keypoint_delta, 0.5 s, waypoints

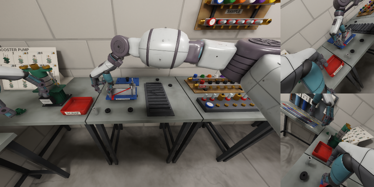R -200 301 422, -5 100 -1, -100 -5 2, 14, tips 21 36 154, 22 85 155, 9 54 83. L -411 231 254, 0 100 1, -27 1 -96, 83, tips 21 -6 153, 30 -110 154, 5 -110 155. Base. Head -1 37. Camera 1230, 0 61 79, 100 0 0

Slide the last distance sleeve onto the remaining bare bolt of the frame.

R453523422521499498500502500t501492500i500504499m500500510 L500500500498500495500500504t500500500i500500500m500500500 B500500500 E500500
